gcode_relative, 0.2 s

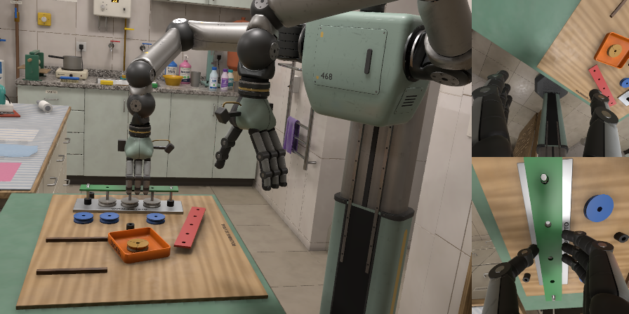R 452 -428 76, 0 -1 -100, 56 83 0, 35, tips 0 -28 145, 23 26 146, 0 25 147, -23 25 147. L 541 63 262, 0 0 -100, 0 -100 0, 126, tips 0 76 145, 23 -74 147, 0 -74 147, -23 -74 147. Base. Camera 1247 709 527, -70 -67 -24, -71 70 9

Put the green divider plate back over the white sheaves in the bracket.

T1 G91 G1 X0.3 Y0.1 Z-4.2 A0.0 B0.0 C0.0 S21.0
